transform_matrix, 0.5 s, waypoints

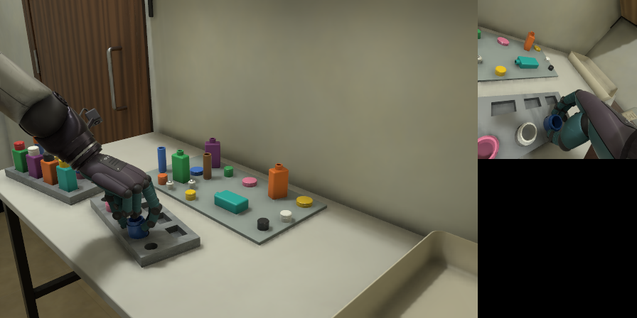R 417 5 45, 7 -6 -100, 53 -85 9, 26, tips 15 25 124, 24 66 126, 7 66 125, -10 43 56, -22 42 51. Base. Camera 32 -572 430, 70 61 -37, 66 -75 1
matrix: 0.848 0.526 0.070 0.417 0.530 -0.846 -0.065 0.005 0.025 0.092 -0.995 0.045; gripper: 0.026; thumb: 0.015 0.025 0.124; index: 0.024 0.066 0.126; middle: 0.007 0.066 0.125; ring: -0.010 0.043 0.056; little: -0.022 0.042 0.051
base: 0.000 0.000 0.000

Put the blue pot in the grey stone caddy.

matrix: 0.850 0.527 0.019 0.419 0.527 -0.850 0.013 0.002 0.023 -0.001 -1.000 0.035; gripper: 0.011; thumb: 0.017 0.040 0.120; index: 0.022 0.056 0.123; middle: 0.007 0.061 0.123; ring: -0.011 0.042 0.056; little: -0.021 0.041 0.052
